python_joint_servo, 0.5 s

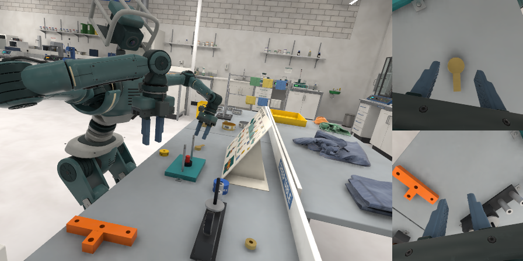R joints 125 79 -104 125 -73 102 -105, 331 -330 231, 1 1 -100, 48 88 1, 32. L joints 104 67 -116 114 -70 74 -89, 358 257 81, -21 -27 -94, -78 63 -1, 56. Torso joints 350. Base. Camera 571 -902 448, -19 94 -28, 97 23 11
right.servo_j([2.176, 1.385, -1.809, 2.176, -1.270, 1.789, -1.824])
right.gripper.move(0.032)
left.servo_j([1.820, 1.171, -2.031, 1.992, -1.214, 1.292, -1.551])
left.gripper.move(0.056)
torso.move(0.350)
base.move(0.000, 0.000, 0.000)

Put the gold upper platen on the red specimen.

right.servo_j([2.175, 1.386, -1.808, 2.172, -1.274, 1.794, -1.830])
left.servo_j([1.777, 1.160, -2.042, 1.987, -1.243, 1.250, -1.558])
